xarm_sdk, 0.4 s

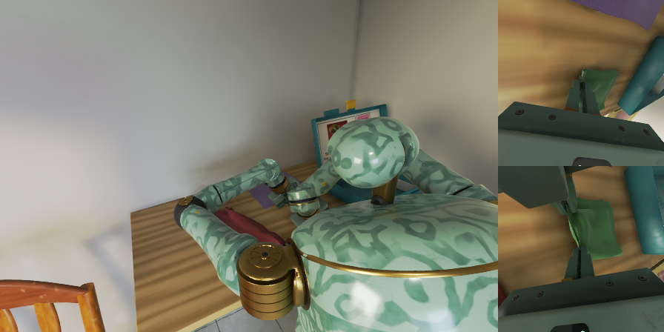R 480 6 26, 48 -38 -79, 16 -85 50, 3. L 564 26 24, 0 -50 -86, 14 -86 50, 7. Base. Camera -150 305 544, 91 -14 -40, -18 -98 -8
right.set_servo_cartesian([480.3, 5.6, 25.7, 147.6, -20.4, 23.0])
right.set_gripper_position(21)
left.set_servo_cartesian([564.3, 25.8, 24.0, 150.0, 4.1, 6.8])
left.set_gripper_position(57)
base.move(0.0, 0.0, 0.0)

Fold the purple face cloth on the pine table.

right.set_servo_cartesian([477.2, 23.1, 30.9, 151.9, -21.4, 21.5])
right.set_gripper_position(218)
left.set_servo_cartesian([561.7, 43.8, 29.2, 153.7, 4.3, 7.1])
left.set_gripper_position(217)
base.move(0.0, -0.1, 0.0)
